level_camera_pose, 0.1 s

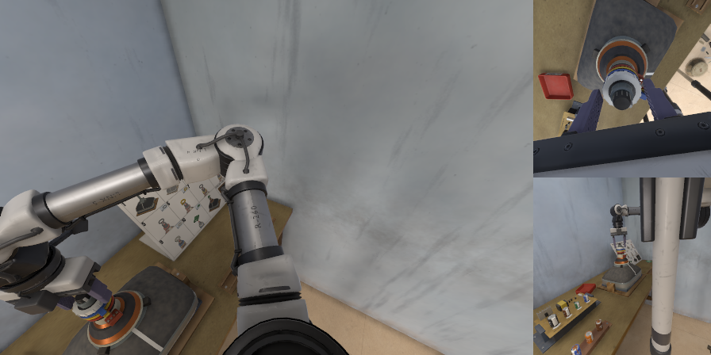R -364 444 134, 0 100 0, 98 0 17, 58. Base. Head 13 41. Camera 728, 0 66 75, 100 0 0
R409611284500600500598500517058 B500500500 E500500

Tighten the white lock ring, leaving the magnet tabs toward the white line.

R409611284500600500578500562058 E501500
